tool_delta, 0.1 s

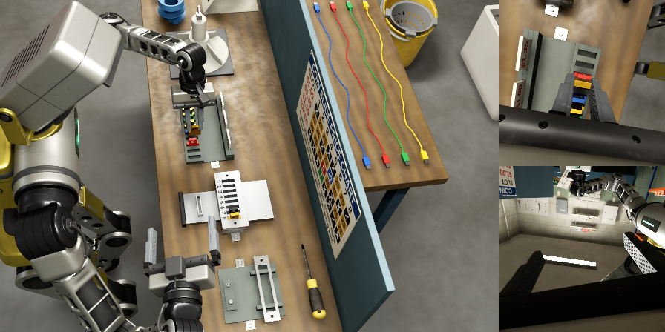R -53 971 454, -7 7 99, -94 33 -9, 110. L -54 1251 901, 5 94 -34, -99 -1 -17, 21. Base. Camera 2166, 7 85 53, 100 -8 0

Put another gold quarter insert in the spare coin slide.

R500500500 L545485512498496499479 B500500500
